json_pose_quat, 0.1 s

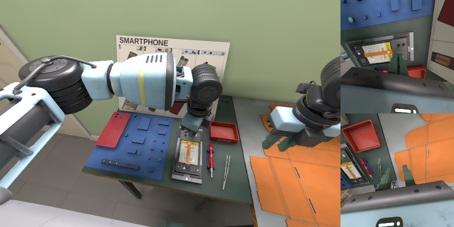R 436 -242 118, 0 0 -100, -1 -100 0, 30. L 488 -27 48, -1 1 -100, 92 -39 -1, 3. Base. Head 9 49. Camera 221 12 445, 65 10 -75, 15 -99 0
{"right": {"position": [0.436, -0.242, 0.118], "rotation": [0.000, -1.000, 0.007, -0.002], "gripper": 0.030}, "left": {"position": [0.488, -0.027, 0.048], "rotation": [0.005, -0.834, -0.552, 0.002], "gripper": 0.003}, "base": [0.000, 0.000, 0.000], "head": [0.152, 0.849]}

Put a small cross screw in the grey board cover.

{"right": {"rotation": [0.001, -1.000, 0.007, -0.002]}, "left": {"position": [0.504, -0.052, 0.045], "rotation": [0.001, -0.834, -0.552, -0.001], "gripper": 0.005}}
